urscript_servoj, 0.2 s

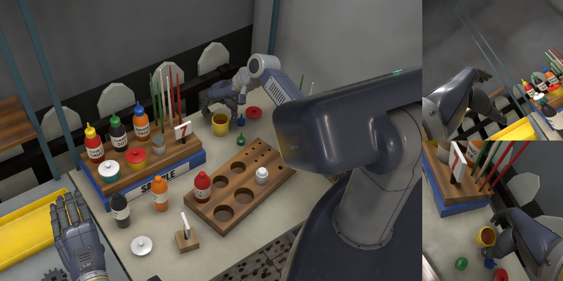R joints 55 47 -35 53 51 -67 -48, 565 -475 70, 0 0 -100, 97 26 0, 68, tips 15 6 124, 23 88 126, 6 88 126, -10 40 66, -21 39 59. L joints -46 -10 41 112 82 -24 -71, 507 79 254, 75 -43 -50, -43 25 -87, 96, tips 15 12 123, 21 -106 124, 4 -106 125, -13 -107 122, -28 -104 102. Torso joints 640. Base. Camera 2 336 1070, 39 -54 -75, -81 -59 0
servoj([0.9586, 0.8157, -0.6062, 0.9182, 0.8931, -1.1695, -0.8355]) # right
rq_move(76) # right
set_thumb([0.015, 0.006, 0.124]) # right
set_index([0.023, 0.088, 0.126]) # right
set_middle([0.006, 0.088, 0.126]) # right
set_ring([-0.010, 0.040, 0.066]) # right
set_little([-0.021, 0.039, 0.059]) # right
servoj([-0.8051, -0.1686, 0.7203, 1.9466, 1.4331, -0.4163, -1.2430]) # left
rq_move(0) # left
set_thumb([0.015, 0.012, 0.123]) # left
set_index([0.021, -0.106, 0.124]) # left
set_middle([0.004, -0.106, 0.125]) # left
set_ring([-0.013, -0.107, 0.122]) # left
set_little([-0.028, -0.104, 0.102]) # left
set_torso([0.640])
set_base([0.000, 0.000, 0.0000])

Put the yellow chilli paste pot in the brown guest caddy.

servoj([0.9508, 0.8077, -0.6028, 0.8898, 0.8963, -1.1436, -0.8582]) # right
rq_move(95) # right
set_thumb([0.015, 0.010, 0.124]) # right
set_index([0.023, 0.085, 0.126]) # right
set_middle([0.006, 0.083, 0.126]) # right
set_base([0.000, 0.000, -0.0001])
